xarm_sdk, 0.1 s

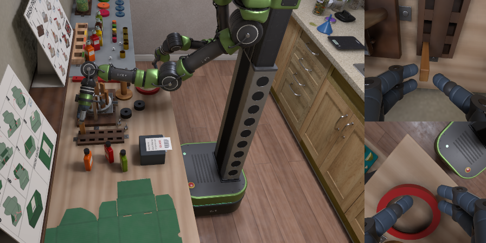R 340 -192 83, 0 0 -100, -76 64 0, 32, tips 0 -25 145, 12 24 146, -12 24 147. L 754 194 115, 27 0 -96, 0 100 0, 19, tips 0 19 145, 12 -18 147, -12 -18 147. Base. Camera 555 1306 1170, -17 -70 -69, -98 16 9
right.set_servo_cartesian([339.8, -192.1, 83.2, 179.8, 0.0, -130.1])
right.set_gripper_position(216)
right.move_thumb(0.0, -25.1, 145.4)
right.move_index(11.5, 24.1, 146.4)
right.move_middle(-11.5, 24.1, 146.8)
left.set_servo_cartesian([753.7, 193.6, 115.0, 179.7, 16.0, -180.0])
left.set_gripper_position(131)
left.move_thumb(0.0, 18.8, 145.5)
left.move_index(11.5, -17.9, 146.6)
left.move_middle(-11.5, -17.5, 146.9)
base.move(0.0, 0.0, 0.0)

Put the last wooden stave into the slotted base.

right.set_servo_cartesian([339.9, -192.2, 83.2, 179.8, 0.0, -130.1])
right.set_gripper_position(214)
right.move_index(11.5, 24.2, 146.3)
right.move_middle(-11.5, 24.3, 146.7)
left.set_servo_cartesian([753.9, 193.2, 103.9, 179.7, 16.0, -180.1])
left.set_gripper_position(132)
left.move_thumb(0.0, 18.8, 145.4)
left.move_index(11.5, -17.7, 146.6)
left.move_middle(-11.5, -17.3, 146.9)
